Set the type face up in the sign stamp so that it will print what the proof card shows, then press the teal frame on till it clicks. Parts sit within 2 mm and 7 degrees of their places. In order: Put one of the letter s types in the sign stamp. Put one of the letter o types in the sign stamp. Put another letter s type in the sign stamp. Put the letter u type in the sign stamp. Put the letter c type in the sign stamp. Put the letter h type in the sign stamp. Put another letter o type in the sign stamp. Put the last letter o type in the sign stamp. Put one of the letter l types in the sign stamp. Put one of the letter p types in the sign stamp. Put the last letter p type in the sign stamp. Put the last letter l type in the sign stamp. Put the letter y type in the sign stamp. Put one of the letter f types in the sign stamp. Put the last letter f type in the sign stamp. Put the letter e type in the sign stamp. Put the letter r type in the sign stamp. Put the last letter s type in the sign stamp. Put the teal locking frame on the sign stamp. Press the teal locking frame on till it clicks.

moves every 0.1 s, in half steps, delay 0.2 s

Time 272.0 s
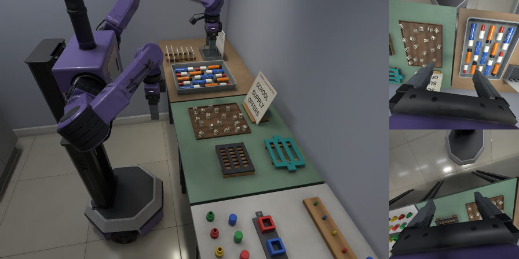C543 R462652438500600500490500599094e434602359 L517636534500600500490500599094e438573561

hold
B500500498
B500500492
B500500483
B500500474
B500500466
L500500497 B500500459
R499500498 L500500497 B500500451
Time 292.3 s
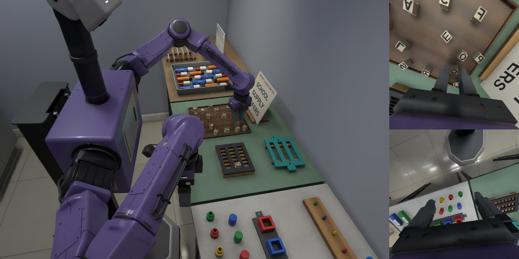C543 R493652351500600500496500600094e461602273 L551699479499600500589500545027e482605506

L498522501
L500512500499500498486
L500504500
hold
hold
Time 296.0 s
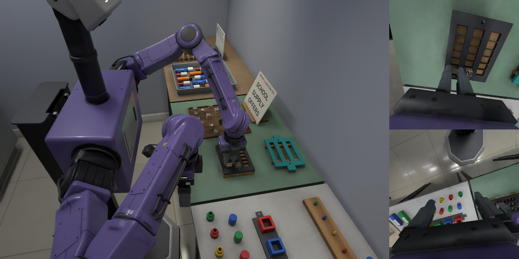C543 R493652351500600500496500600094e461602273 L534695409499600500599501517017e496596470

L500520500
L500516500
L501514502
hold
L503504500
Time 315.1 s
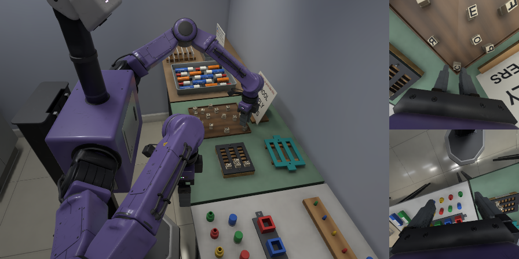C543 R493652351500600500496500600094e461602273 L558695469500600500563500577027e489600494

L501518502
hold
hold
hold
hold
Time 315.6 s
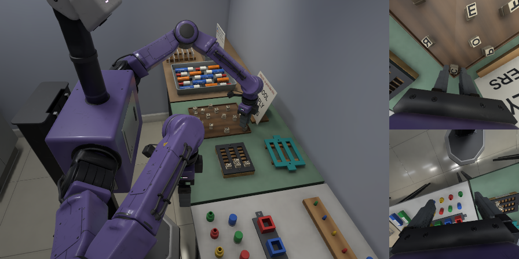C543 R493652351500600500496500600094e461602273 L558699471500600500562500578027e489602494

L500514500500498500500
L500526500
L500534503
L500530503
L501520502
L500510500500500500486
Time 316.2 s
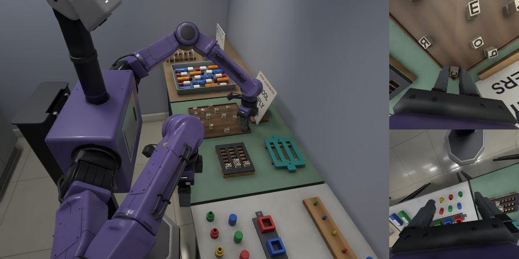C543 R493652351500600500496500600094e461602273 L558702471500600500562500579027e490603494

hold
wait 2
L500496500
L500472500500500500494
L500444497
L498428484500506500500e483468504
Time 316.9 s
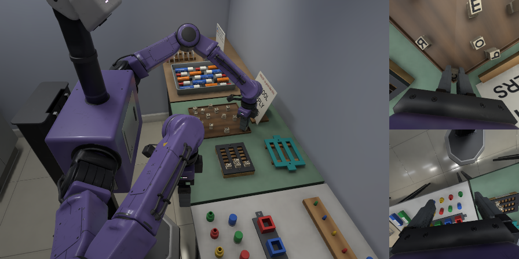C543 R493652351500600500496500600094e461602273 L559704471500600500562500579017e491604493

L495426465500514500500
L490442431500526500500
L485458400501540502500
L483476370501550502500
L479488353501558502500e526496443
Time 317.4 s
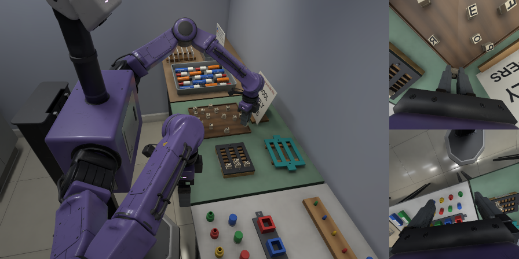C543 R493652351500600500496500600094e461602273 L558693467500600500566500575017e488599493

L479496343498560501500
L478500341498562501500
L478500349497560500500
L481500359499556498500
L484500384499546498500
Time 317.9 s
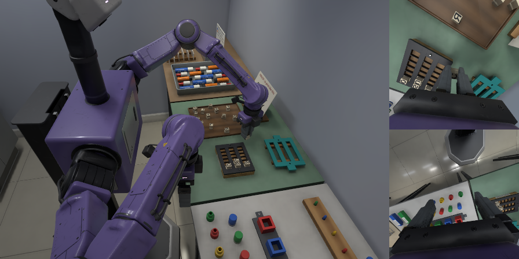C543 R493652351500600500496500600094e461602273 L555690440500600501589500547017e493597482

L489502415500534500500e516514457
L493508449498520501500
L497514475
L500516493
L499516498
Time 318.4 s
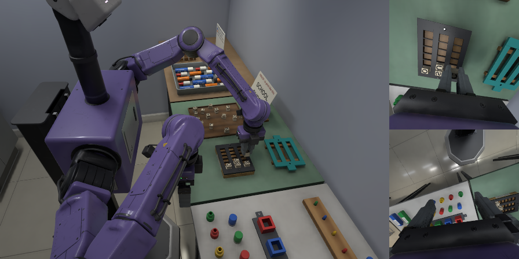C543 R493652350500600500496500600094e461602273 L552690418500600500598500519017e497599471

hold
L499506498
hold
L500502500
hold
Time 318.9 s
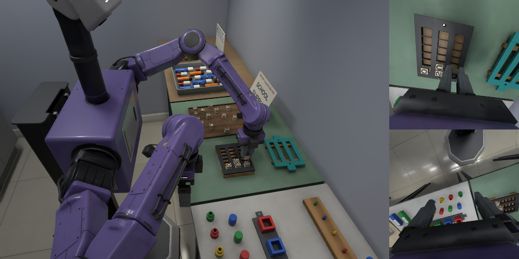C543 R493652351500600500496500600094e461602273 L552693417500600500599500517017e498601470

hold
L498510501
L498520501
L498528501
L501528502
L501524502
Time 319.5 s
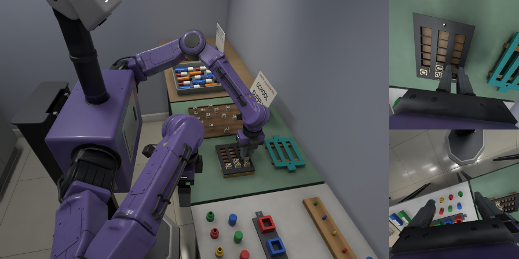C543 R493652351500600500496500600094e461602273 L551694417499600500598501517017e498601470

L501520502
L500516500
L503514500
hold
hold
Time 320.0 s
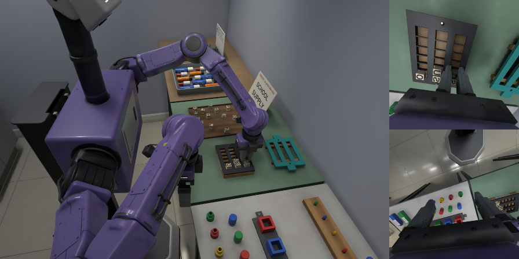C543 R493652351500600500496500600094e461602273 L552699417500600500599501517017e499604469

hold
hold
L501502502502500499510
hold
L500500500
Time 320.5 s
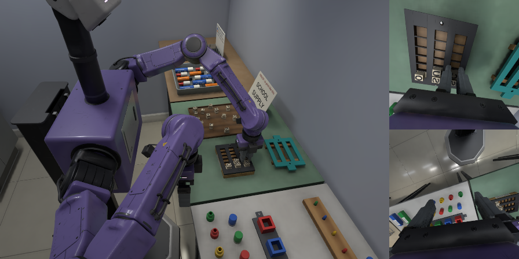C543 R493652351500600500496500600094e461602273 L552700417499600500599501517020e499604469

hold
L499496498
L500482500
L498468501500502500497
L492466513498510501500
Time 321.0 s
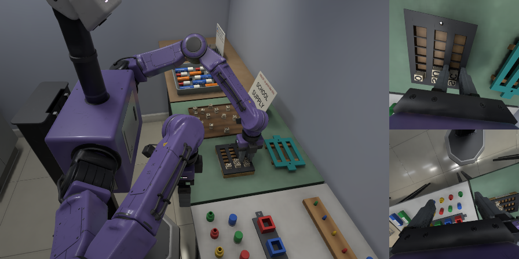C543 R493652351500600500496500600094e461602273 L552700417500600501599500517027e499604468

L480472531498520501500
L462484561500540500500e476484573
L447492587500558500500e466486600
L431496610500574500500e452490625
L422498624500582500500e438498637
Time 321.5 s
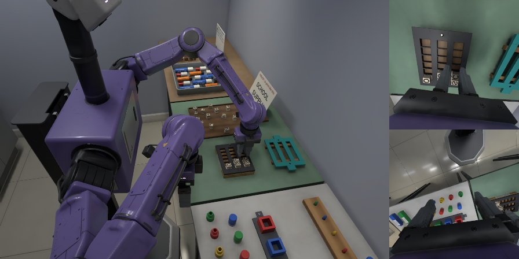C543 R493652350500600500496500600094e461602273 L549695422500600500600500505024e497601474

L416498633500588500500e424506645
L414500637501592502500e411518644
L412500639501592502500e398528639
L412502639501592502500e386540633
L412502639501592502500e371552626
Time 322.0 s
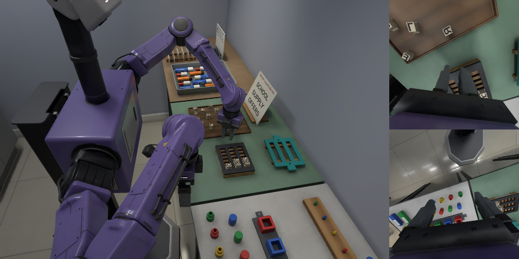C543 R493652351500600500496500600094e461602273 L534694447500600500587499451024e485600499

L414500637501592502500e357568616
L411502637501592502500
L412502636503592500500
L415502629503590500500
L421504620501584502500
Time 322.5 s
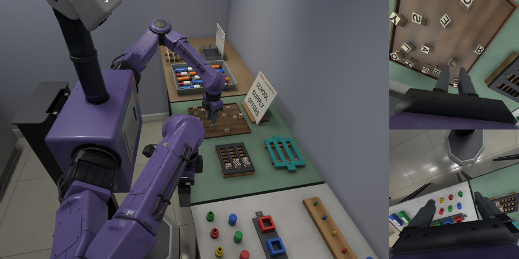C543 R493652351500600500496500600094e461602273 L517694473500600500544499410024e460611524

L435506598501568502500
L452508574501550502500
L471518545501530502500
L485526523
L494526509
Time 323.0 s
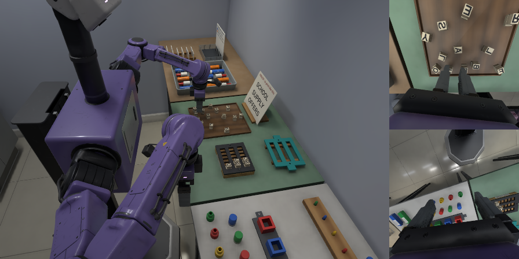C543 R493652351500600500496500600094e461602273 L504694493501600499498499400024e431634532

L498522504
hold
hold
hold
hold
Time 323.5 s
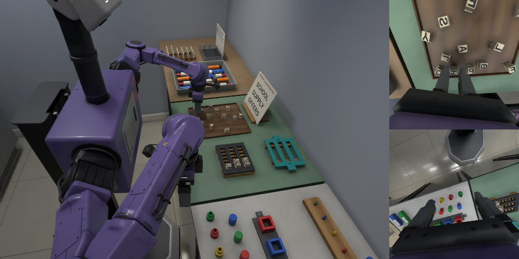C543 R493652351500600500496500600094e461602273 L503699495500600499493499400024e428638531

L500514500
L498526501
L498534501
L498530501
L500522500
L500512500502498499489
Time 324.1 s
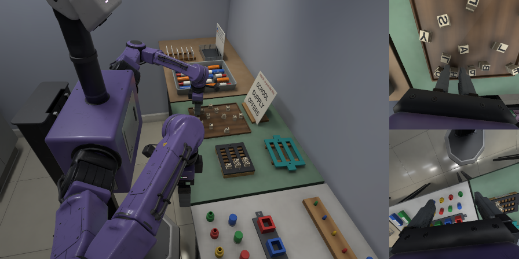C543 R493652351500600500496500600094e461602273 L503702495500600500493500400024e428638532

hold
hold
L499500498500500500500
L500496500500500500494
L500472500
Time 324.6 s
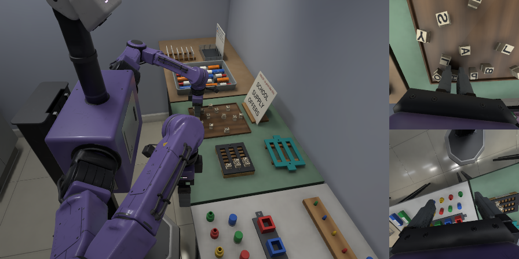C543 R493652351500600500496500600094e461602273 L503704495500600500494500400017e428637532

L500444497500498500500
L508428484500490500500
L520428466500478500500
L543442435500456503500
L562458407498434501500
L579476383500416500500
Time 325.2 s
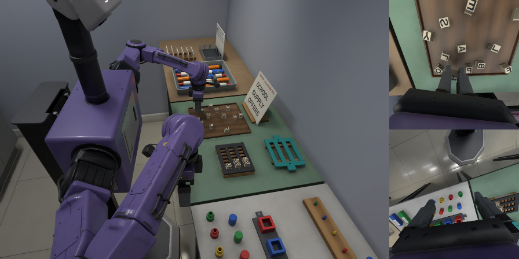C543 R493652351500600500496500600094e461602273 L504695493501600500498500400017e429636532

L590488365500404500500
L595496354499398498500e677374407
L596500348499394498500e667402386
L596502346498394497500e652428372
L596502346498394497500e637444361
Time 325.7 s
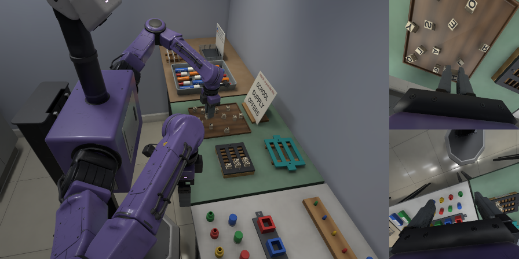C543 R493652351500600500496500600094e461602273 L520690470499600501555502416017e465605520

L598500345498394497500e623458352
L598500347498394497500e606472346
L594500352498398497500e589486346
L586502363498406497500e571496354
L571500389499422498500e552506380
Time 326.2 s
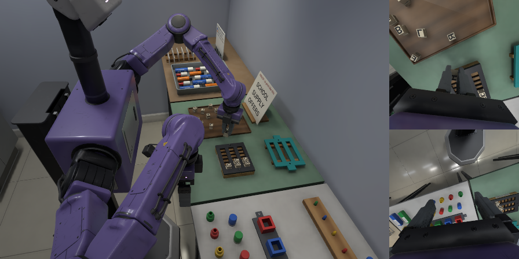C543 R493652351500600500496500600094e461602273 L537690444499600501594501465017e485598498

L553500416499442498500
L531508451499464498500
L517514476
L507518493
L503514498
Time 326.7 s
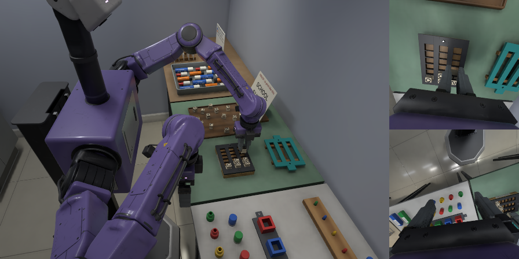C543 R493652350500600500496500600094e461602273 L550690423499600501599500515017e496598474

L500510500
L500506500
hold
hold
hold
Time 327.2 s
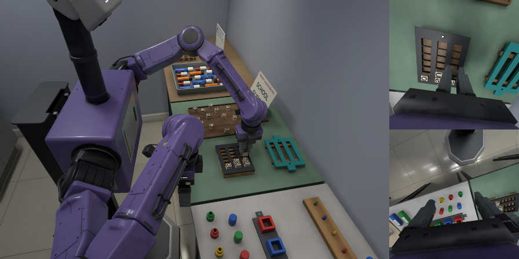C543 R493652351500600500496500600094e461602273 L551693422500600500599500517017e497599474

L500510500
L498520501
L498528501
L498528501
L500524500
L500520500
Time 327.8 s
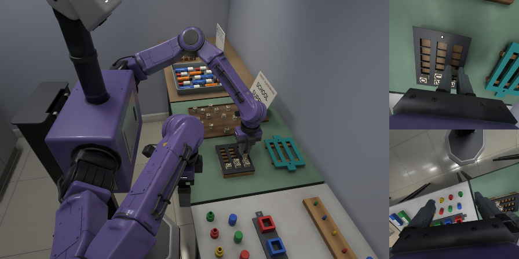C543 R493652351500600500496500600094e461602273 L550696423500600500599500517017e497601473

L503516500
L503514500
hold
hold
hold
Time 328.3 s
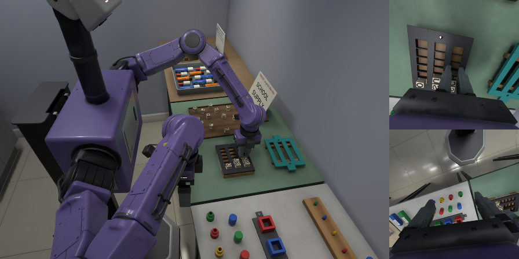C543 R493652351500600500496500600094e461602273 L551699423500600501599500517017e498602473

L501500502500500500510
hold
hold
L500500500
L500498500
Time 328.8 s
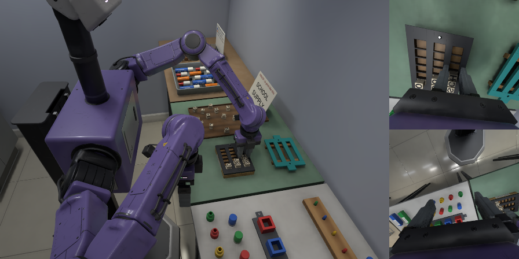C543 R493652351500600500496500600094e461602273 L551700423500600501599500517027e498603473

L499482498
L498468501
L490464514500496500500
L479474532500492500500
L459484563500484500500e468468559
L443492592498476501500
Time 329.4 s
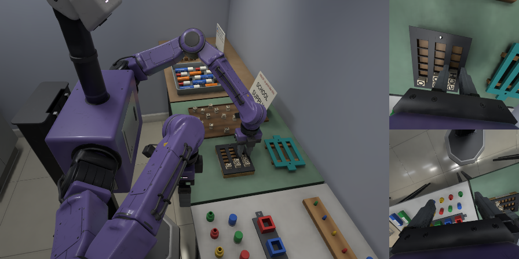C543 R493652350500600500496500600094e461602273 L550696424500600501598500517027e496599474

L427496618500470500500
L416498633498468501500
L409500641500466500500e416464609
L405500643500464500500e404472610
L407500645501464502500e396482608
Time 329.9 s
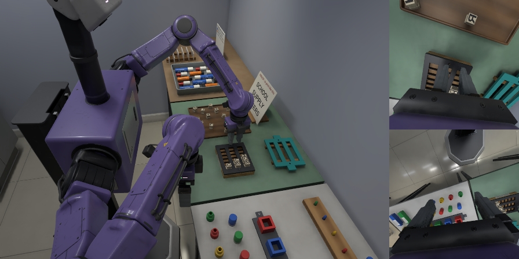C543 R493652351500600500496500600094e461602273 L540694440500600500595500531027e488593488

L405500646501464502500
L405500646500464503500
L405502646501462502500
L405502643501462502500e361512581
L406502640501464502500e364506560
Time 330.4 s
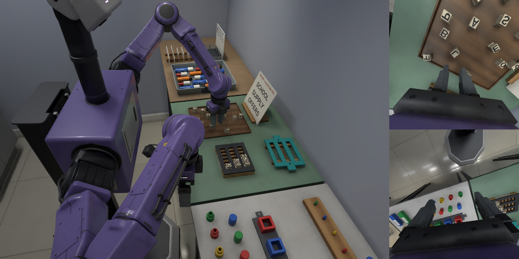C543 R493652351500600500496500600094e461602273 L523694468501600500585499553027e468589509

L411504627500468503500e404452499
L419504617500470503500e454402435
L433502602501474502500e490390409
L453498585504478499500e504416419
L470506558504486499500e515454448
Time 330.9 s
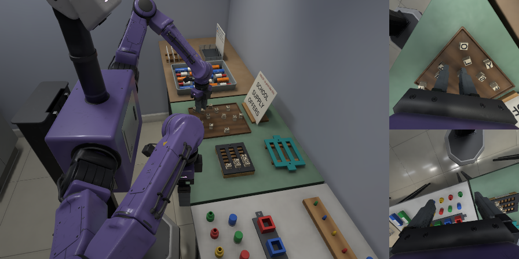C543 R493652351500600500496500600094e461602273 L505695494500600498571501570027e446585516

L483518534e525480470
L491526519e532494482
L497524507e531498485
Le522500489
L502506499500500500500
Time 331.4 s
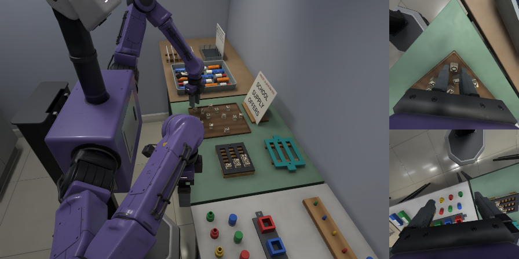C543 R493652351500600500496500600094e461602273 L499697505500600500564500577027e448575506

hold
hold
hold
hold
L500514500
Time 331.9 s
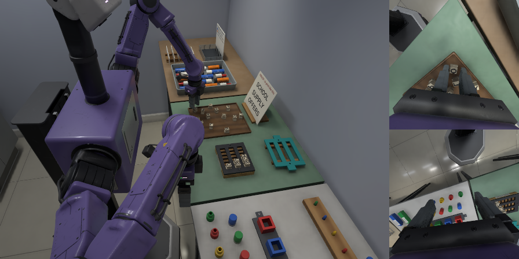C543 R493652351500600500496500600094e461602273 L499699505500600500564500577027e451575504

L499526498500498500500
L499534498
L500532500
L500522500
L500510500500500500486
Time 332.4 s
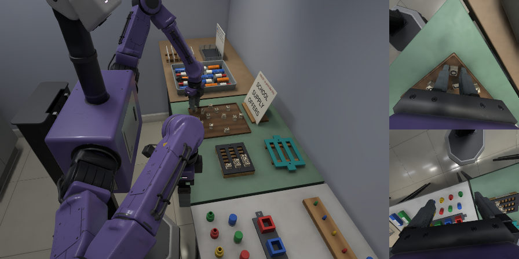C543 R493652351500600500496500600094e461602273 L499701505500600500563500578027e453576505

hold
hold
hold
hold
hold
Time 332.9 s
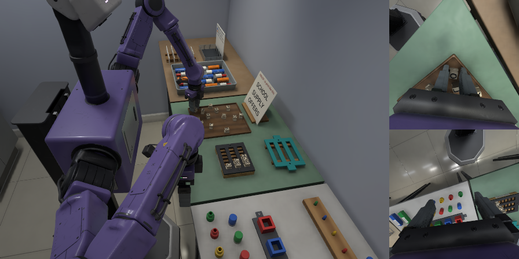C543 R493652351500600500496500600094e461602273 L499704505500600500563500578027e456577505

hold
hold
L500496500500500500494
L500472500
L500444497
L508428487500504500500e460460472
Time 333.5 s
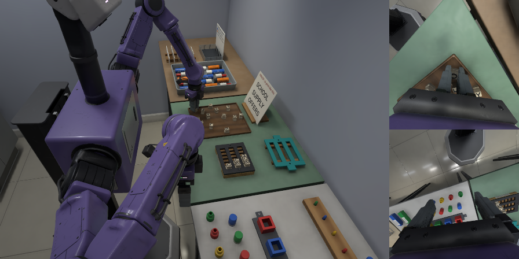C543 R493652351500600500496500600094e461602273 L499704505500600500563500578017e456577505

L517428468500508500500e475460461
L538442439500516500500
L557460411500522500500
L573478389500530500500
L582490373498534501500
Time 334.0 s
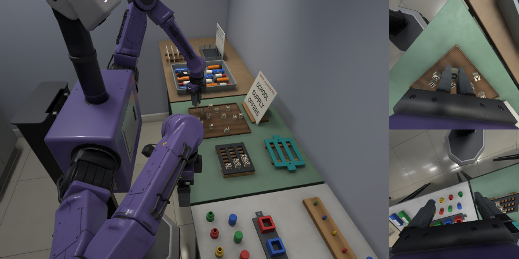C543 R493652351500600500496500600094e461602273 L503691498500600500568500573017e452570498

L588496364498536501500
L590498360497536500500
L590500358499536498500
L590500358499536498500
L590502358499536498500
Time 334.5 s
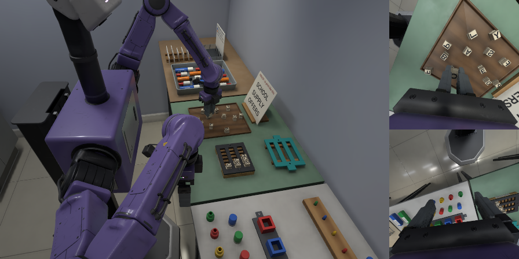C543 R493652351500600500496500600094e461602273 L518690476499600501581500558017e464571491

L590502358497538500500
L590502358497538500500
L591500359497536500500e574552438
L588500364499534498500
L582500373499532498500
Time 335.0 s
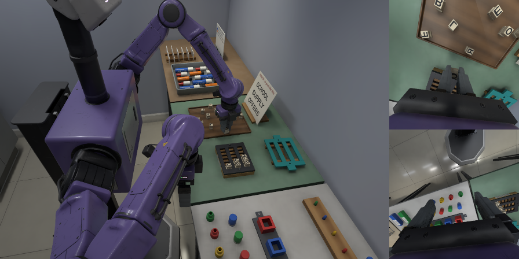C543 R493652351500600500496500600094e461602273 L535690449499600501593501536017e479577478

L566500397499526498500
L549502424499520498500
L529508455
L515514480
L505516494
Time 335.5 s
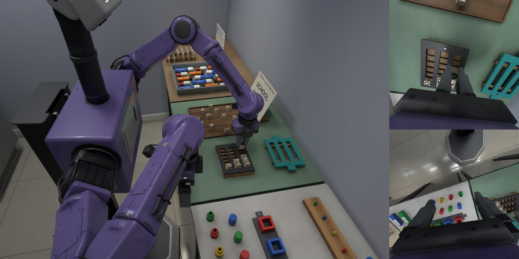C543 R493652350500600500496500600094e461602273 L549690428499600501598501519017e491587466

L503514498
L500510500
L500506500
hold
hold
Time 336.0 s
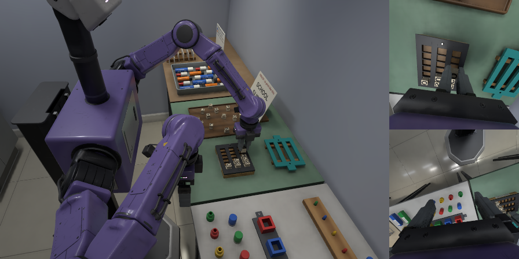C543 R493652351500600500496500600094e461602273 L550693426500600501599500517017e493589464

hold
L500512500
L500520500
L500528500
L500526500
L500524500
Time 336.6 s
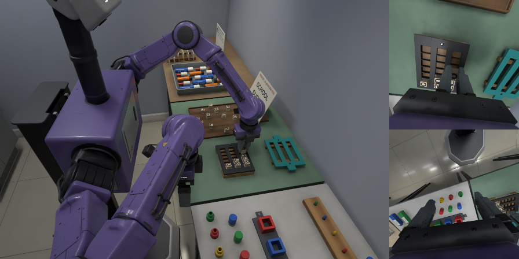C543 R493652351500600500496500600094e461602273 L550695426500600501599500517017e493590463

L500520500
L503516500
L503514500
hold
hold
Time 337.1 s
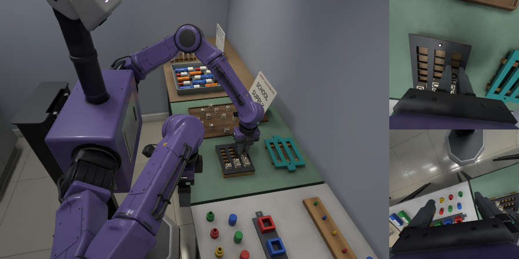C543 R493652351500600500496500600094e461602273 L550699426500600501599500517017e495592463

hold
L501500502499500498510
hold
hold
L501500502500500500500
hold
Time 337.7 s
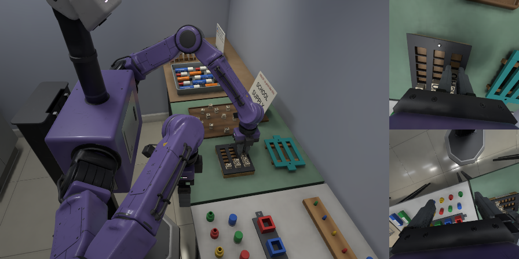C543 R493652351500600500496500600094e461602273 L550700426500600500599500517017e495593463

hold
L499498498
L499482498
L500468503
L499466516500490500500
L497474534500478500500
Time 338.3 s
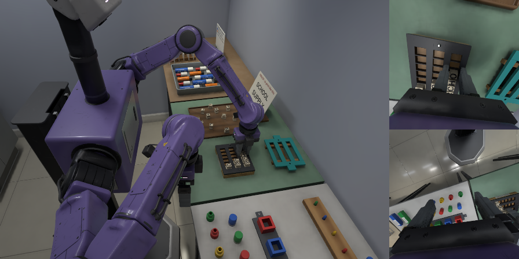C543 R493652351500600500496500600094e461602273 L550699426500600500599500517027e495593463

L496484564500456500500
L497492593500436500500
L497494620498418501500
L496498636498408501500
L494498647500402500500
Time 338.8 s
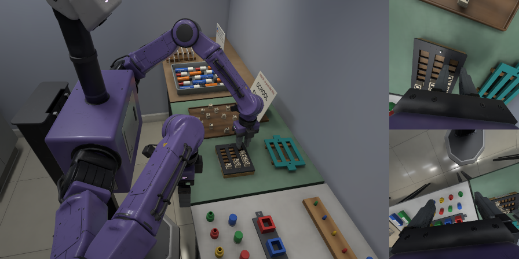C543 R493652350500600500496500600094e461602273 L550694436500600500592500540027e491587468

L495500648500398500500e478484548
L493500649501398502500e479490547
L495500648500398500500
L494500644501402502500
L494500634500410500500
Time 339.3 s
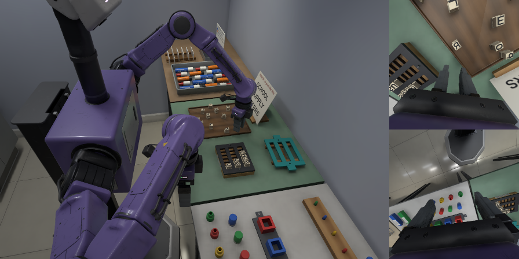C543 R493652351500600500496500600094e461602273 L549694461500600500554500584027e487584475

L496500608500428500500
L495504579500446500500
L499514547503468500500
L499524523
L499526508
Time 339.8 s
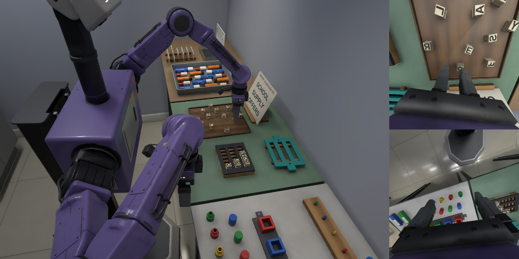C543 R493652351500600500496500600094e461602273 L548694485500600499501501600027e485584482

L500522503500498500500
L500514500
hold
hold
hold
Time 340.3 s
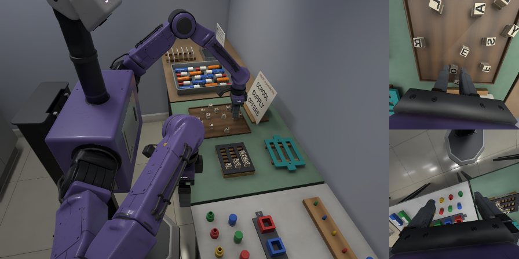C543 R493652351500600500496500600094e461602273 L548698488500600500493500600027e487587482

L500512500
L500526500
L498534501
L500532500
L500520500
